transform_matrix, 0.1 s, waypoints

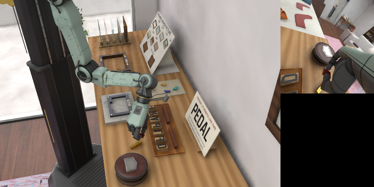R 540 -19 939, 0 0 -100, 19 -98 0, 6, tips 23 38 129, 24 72 131, 8 54 76, -13 52 67. Base. Camera 1246 -785 1979, -54 59 -60, 76 65 -4
matrix: 0.981 0.192 -0.004 0.540 0.192 -0.981 -0.001 -0.019 -0.005 0.000 -1.000 0.939; gripper: 0.006; thumb: 0.023 0.038 0.129; index: 0.024 0.072 0.131; middle: 0.008 0.054 0.076; ring: -0.013 0.052 0.067
base: 0.000 0.000 0.000

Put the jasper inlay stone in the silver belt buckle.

matrix: 1.000 -0.021 -0.001 0.558 -0.021 -1.000 -0.001 -0.056 -0.001 0.001 -1.000 0.939; gripper: 0.000; thumb: 0.023 0.045 0.126; index: 0.025 0.066 0.129
base: 0.001 0.000 0.000
